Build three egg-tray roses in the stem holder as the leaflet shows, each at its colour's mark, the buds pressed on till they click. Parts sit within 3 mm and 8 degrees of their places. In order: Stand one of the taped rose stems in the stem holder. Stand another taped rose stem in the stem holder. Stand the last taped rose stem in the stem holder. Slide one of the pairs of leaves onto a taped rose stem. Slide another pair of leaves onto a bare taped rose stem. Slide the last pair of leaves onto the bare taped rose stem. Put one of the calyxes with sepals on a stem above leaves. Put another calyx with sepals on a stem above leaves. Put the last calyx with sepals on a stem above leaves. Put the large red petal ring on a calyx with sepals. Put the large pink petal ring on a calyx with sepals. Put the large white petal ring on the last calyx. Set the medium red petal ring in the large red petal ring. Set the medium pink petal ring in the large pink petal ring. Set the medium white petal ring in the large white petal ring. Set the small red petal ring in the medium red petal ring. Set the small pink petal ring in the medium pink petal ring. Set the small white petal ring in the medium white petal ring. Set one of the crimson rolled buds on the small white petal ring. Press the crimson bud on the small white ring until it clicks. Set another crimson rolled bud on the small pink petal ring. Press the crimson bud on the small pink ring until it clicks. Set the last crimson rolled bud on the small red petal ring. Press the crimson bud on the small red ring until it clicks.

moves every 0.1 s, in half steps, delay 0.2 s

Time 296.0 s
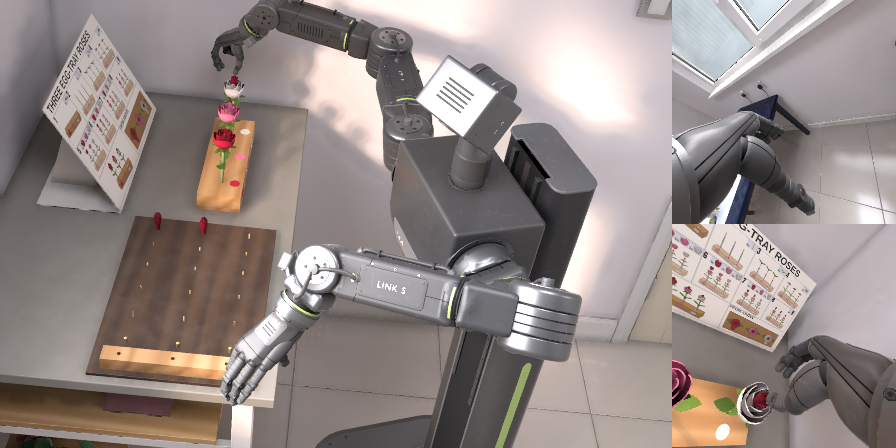C540 R464796732500600500410500543027t513519605i520559606m505559605r492534555l482533550e554755693 L495763471500600500580500560081t513510603i518411604m503410605r489410602l476412586e585710456

R502512500
R502512500
R502514500
R502516501
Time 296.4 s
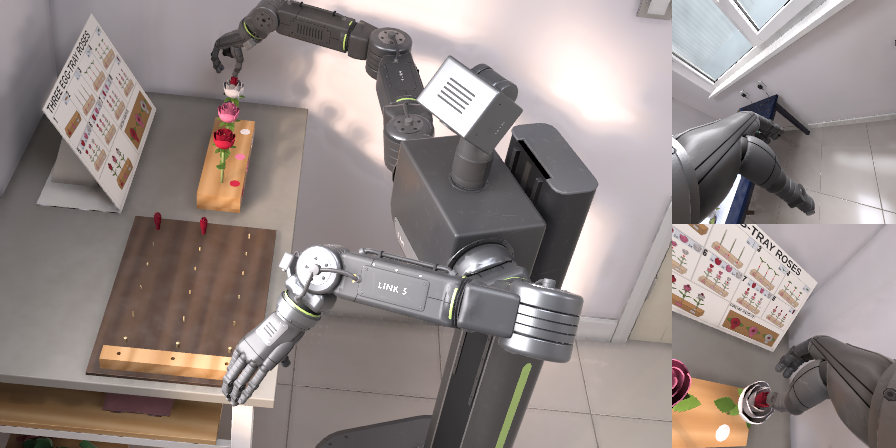C540 R464798732500600500410500543027t513520604i520559606m505559605r492534555l482533550e553755692 L496763470500600500580500560081t513510603i518411604m503410605r489410602l476412586e585710456

R500518502
R501518504
hold
hold
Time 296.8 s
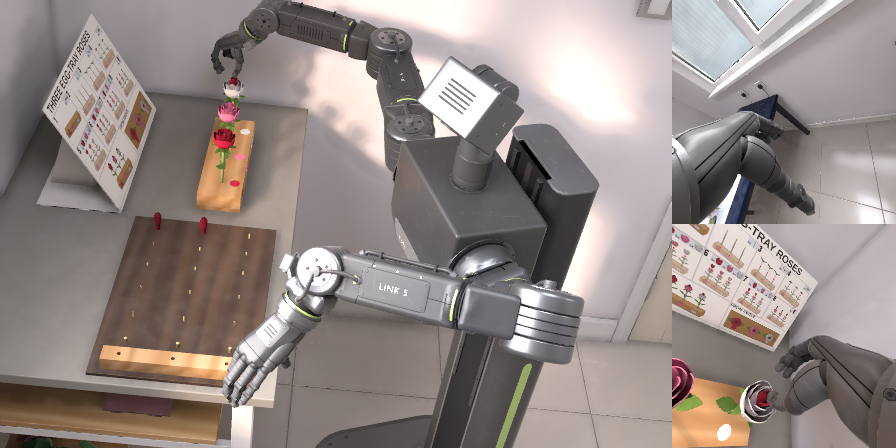C540 R464798731500600500410500543026t513521604i520559606m505559605r492534555l482533550e553755692 L496763470500600500580500560081t513510603i518411604m503410605r489410602l476412586e585710456

R499518504
Rt500497501
hold
Rt500497502
Rt500497502
Rt500496502
hold
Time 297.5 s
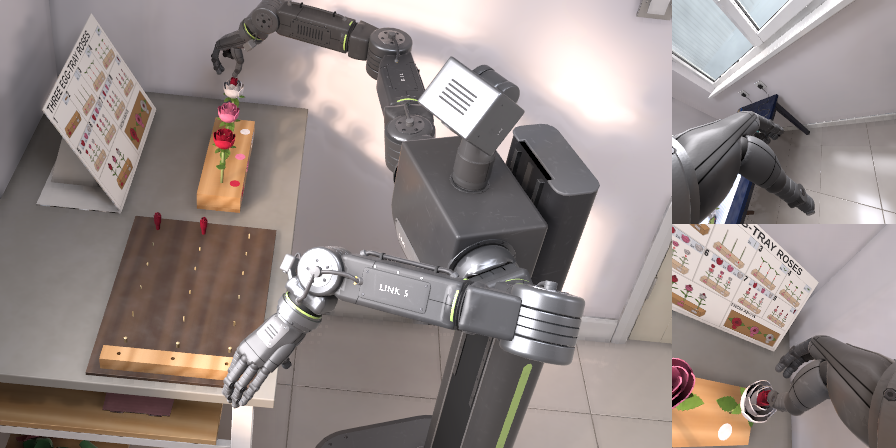C540 R464798731500600500410500543026t513521604i520559606m505559605r492534555l482533550e553756692 L496763470500600500580500560081t513510603i518411604m503410605r489410602l476412586e585710456

R500516506
R500508506
R500504506
R499498504
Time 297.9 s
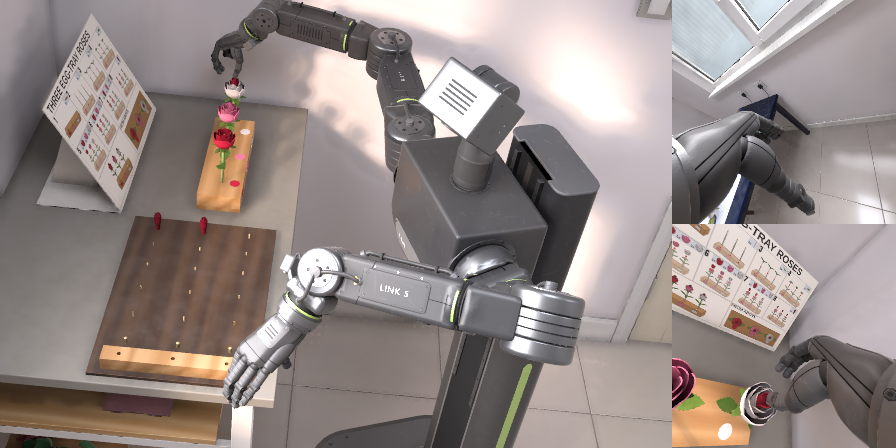C540 R464798731500600500410500543027t512519605i520559606m505559605r492534555l482533550e553756692 L496763470500600500580500560081t513510603i518411604m503410605r489410602l476412586e585710456

R501492504
R502486501t500501499
R510484498
R520486491t500502499
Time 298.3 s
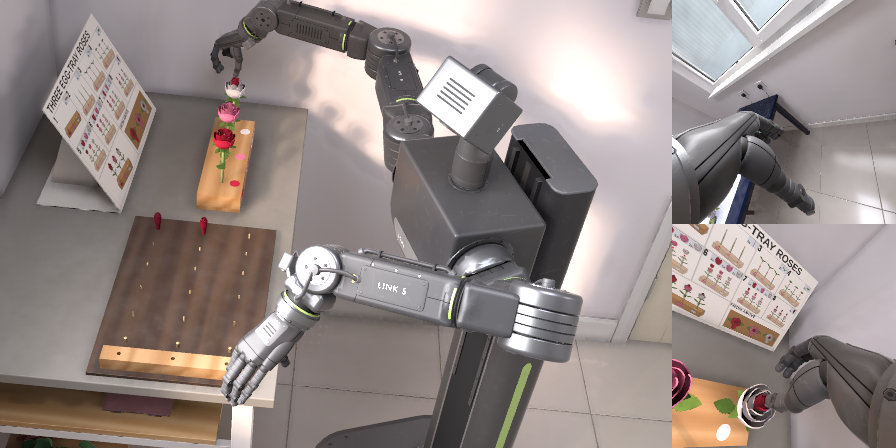C540 R463798732500600500410500543030t513517606i520559606m505559605r492534555l482533550e553755692 L496763470500600500580500560081t513510603i518411604m503410605r489410602l476412586e585710456

R528492487
R529498484
R524508488
R515518492
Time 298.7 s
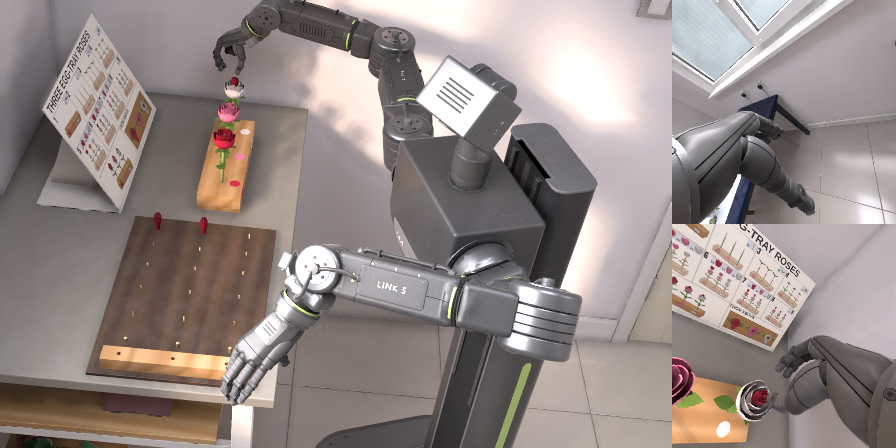C540 R465796731500600500410500543028t513519605i520559606m505559605r492534555l482533550e556755693 L496763471500600500580500560081t513510603i518411604m503410605r489410602l476412586e585710456

R507524496
R504526499
R504522499
hold
